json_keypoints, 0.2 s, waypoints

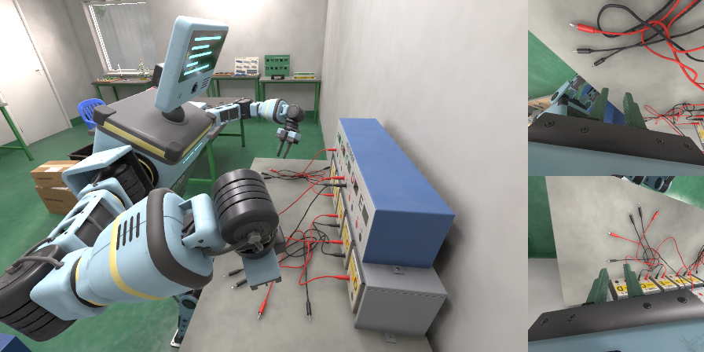R 475 -429 1067, 4 34 -94, -38 88 30, 28. L 449 329 936, -30 -42 -86, 79 -61 2, 28. Base. Camera 529 -728 1444, -13 85 -51, 99 14 -3
{"right": {"points": [470.7, -469.2, 1179.6, 484.0, -449.7, 1059.6, 466.0, -408.0, 1073.8]}, "left": {"points": [485.7, 379.4, 1038.3, 468.1, 314.4, 936.1, 430.3, 343.5, 935.2]}, "base": [0.0, 0.0, 0.000]}

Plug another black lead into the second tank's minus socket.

{"right": {"points": [470.0, -468.7, 1179.0, 484.2, -449.4, 1059.1, 466.1, -407.6, 1073.1]}, "left": {"points": [471.9, 377.7, 1018.8, 435.3, 322.3, 916.1, 408.7, 361.9, 915.3]}, "base": [-0.2, -0.5, 0.000]}
